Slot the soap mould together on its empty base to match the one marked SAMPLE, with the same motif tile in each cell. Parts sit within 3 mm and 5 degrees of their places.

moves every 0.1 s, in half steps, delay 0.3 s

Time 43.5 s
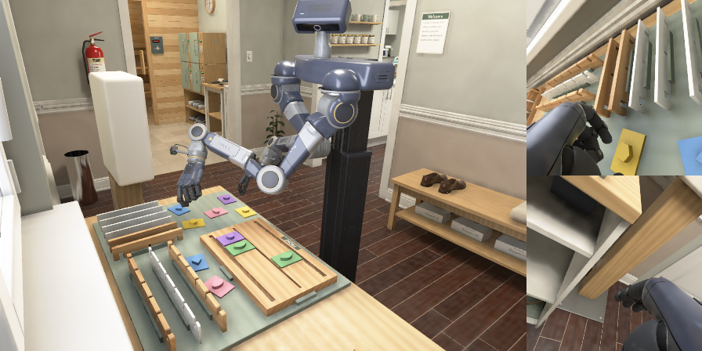C521 R490663616500600500406500467096t515488623i521606624m504606625r487607622l472604602e550592564 L437627513516599494529501596022t516479607i517427608m506457574r490460566l479461559e505601511

L477528529503486505500
L491526513
L497512504501498502500
L502502499
hold
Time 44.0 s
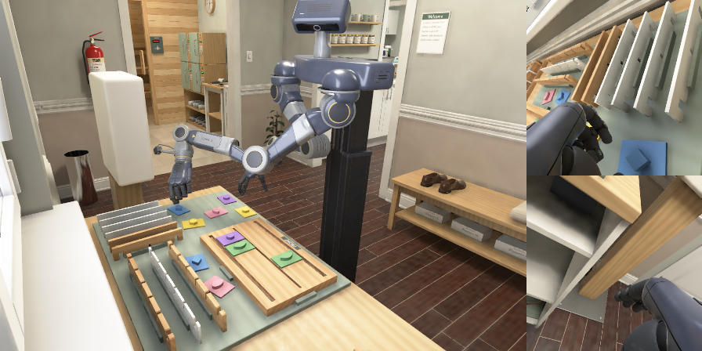C521 R490663616500600500406500467096t515488623i521606624m504606625r487607622l472604602e550592564 L427633525512599498512500599022t516479607i517427608m506457574r490460566l479461559e497592523

hold
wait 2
L503498496
hold
hold
L503500501
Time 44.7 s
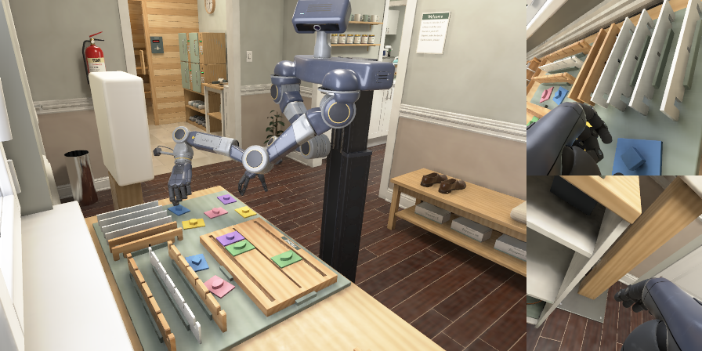C521 R490663616500600500406500467096t515488623i521606624m504606625r487607622l472604602e550592564 L427633525512599499512500599022t516479607i517427608m506457574r490460566l479461559e497592523

hold
L501500502t501496500i501505500
L496506502t501495500
L492514506i501505500
L494520505i500505500
L499522503t500499500i500505500
L503520501500498500500t500498500i500505500
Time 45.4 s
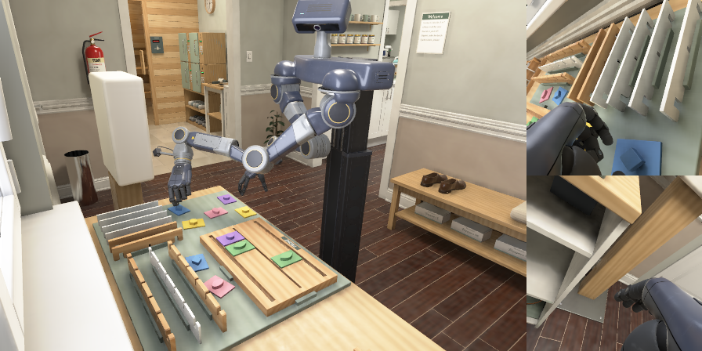C521 R490663616500600500406500467096t515488623i521606624m504606625r487607622l472604602e550592564 L426635525512599499512500599016t517475607i518432608m506457574r490460566l479461559e496591524

L502514499t500497500i500505500
L502508499t500496500i500500499
Lt500500499i500501500
Lt501499499i501503499m500500499r500500499l500500499
L502502499m500500497r500500497l500500498
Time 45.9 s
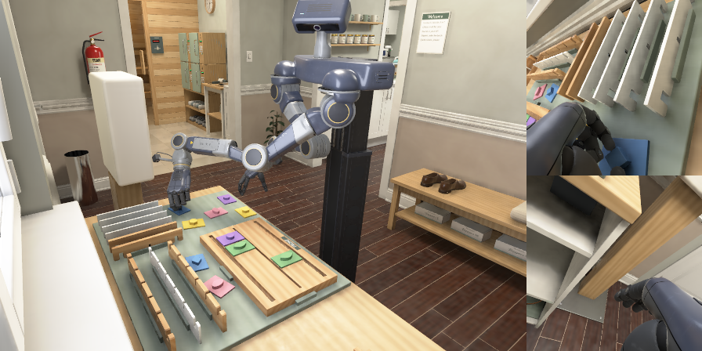C521 R490663616500600500406500467096t515488623i521606624m504606625r487607622l472604602e550592564 L426640525512599499511500599010t517472607i518438608m506457574r490460566l479461559e496591525

Lt500498500l501500497
Li500503499m500500497r500500497
Lm500500497r500499497l501499498
Lm500500497l500499498
hold
